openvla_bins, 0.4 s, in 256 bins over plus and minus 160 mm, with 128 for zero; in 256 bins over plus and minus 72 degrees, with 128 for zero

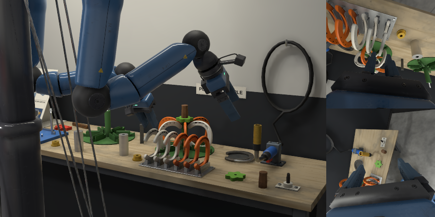R 204 -6 1339, 52 76 40, -11 52 -85, 94. L -47 52 1651, 34 75 57, -86 0 51, 28. Base. Camera 544, -1 -98 -21

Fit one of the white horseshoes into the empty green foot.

128 128 128 128 128 128 255 129 134 132 137 128 133 76 128 128 128
